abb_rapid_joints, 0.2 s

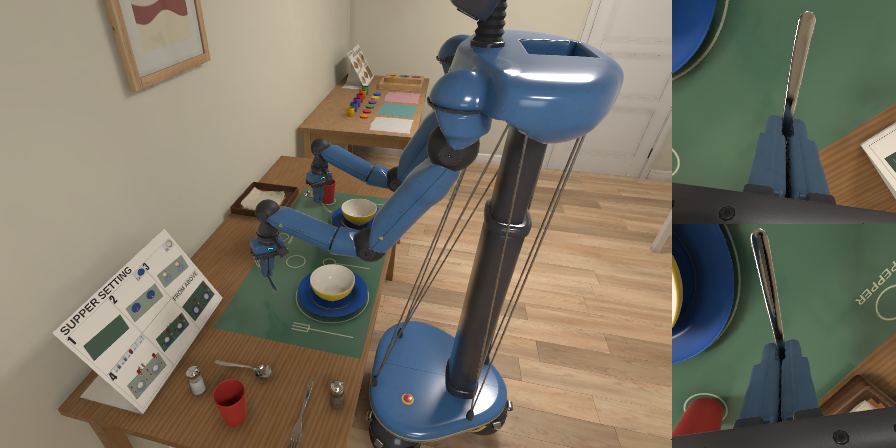R joints 6 18 93 4 -108 34, 550 -252 890, 6 6 -100, 63 78 8, 6. L joints -5 23 82 -5 -100 -43, 591 194 868, 9 8 -99, 72 69 12, 7. Torso joints 701. Base. Camera 126 1085 1719, 21 -80 -56, -97 -25 -1
T_ROB_R: MoveAbsJ [6.1,18.3,93.0,3.7,-108.0,34.0], vmax, fine, tool0;
T_ROB_R: g_MoveTo 6.0;
T_ROB_L: MoveAbsJ [-4.6,23.0,81.7,-5.2,-99.7,-42.8], vmax, fine, tool0;
T_ROB_L: g_MoveTo 7.0;
Set_torso [700.6];
Set_base [0.0,0.0,0.0];

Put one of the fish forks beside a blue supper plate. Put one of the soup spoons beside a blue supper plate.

T_ROB_R: MoveAbsJ [9.6,13.9,99.0,3.5,-109.7,22.8], vmax, fine, tool0;
T_ROB_R: g_MoveTo 0.0;
T_ROB_L: MoveAbsJ [-1.8,19.6,85.9,-5.3,-101.3,-38.0], vmax, fine, tool0;
T_ROB_L: g_MoveTo 0.5;
Set_base [0.2,0.1,0.0];
